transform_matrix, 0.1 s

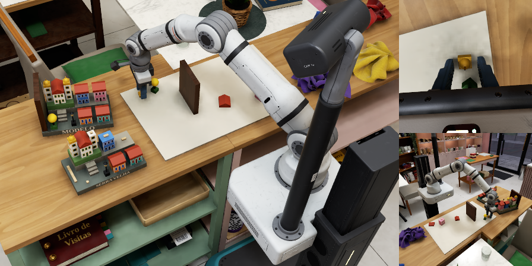R 673 241 28, 0 -1 -100, 99 -15 0, 38. Base. Camera -591 812 1437, 54 -36 -76, -50 -86 5
matrix: 0.153 0.988 -0.002 0.673 0.988 -0.153 -0.007 0.241 -0.008 -0.001 -1.000 0.028; gripper: 0.038
base: 0.000 0.000 0.000

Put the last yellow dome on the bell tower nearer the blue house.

matrix: 0.153 0.988 -0.001 0.673 0.988 -0.153 -0.007 0.241 -0.007 0.000 -1.000 0.022
